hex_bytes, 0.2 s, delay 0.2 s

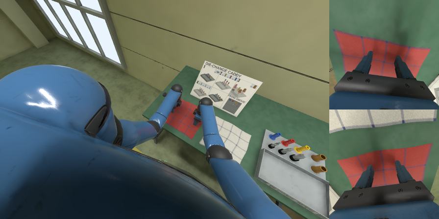R 246 800 408, 0 100 0, -55 0 -83, 62. L 80 800 520, 0 100 0, 55 0 84, 62. Base. Camera 839, 0 84 54, 100 0 0

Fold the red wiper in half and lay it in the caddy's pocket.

7FF7FE863800800800580800803866800800800563800800800
